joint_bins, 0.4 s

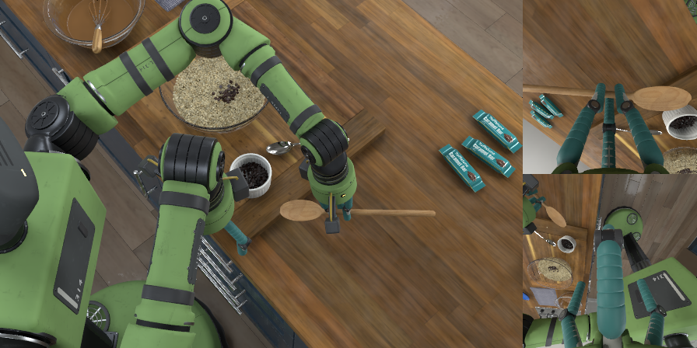R joints 129 9 -82 87 129 -104 85, 348 29 418, 0 0 -100, 0 -100 0, 102. L joints 108 41 -116 93 -80 62 -13, 558 186 148, 19 -13 -97, -86 -50 -11, 17. Torso joints 829. Camera 476 -311 1336, -6 43 -90, 100 8 -3

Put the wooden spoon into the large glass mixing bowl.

128 128 128 128 128 128 128 255 147 201 131 180 119 136 61 1 128
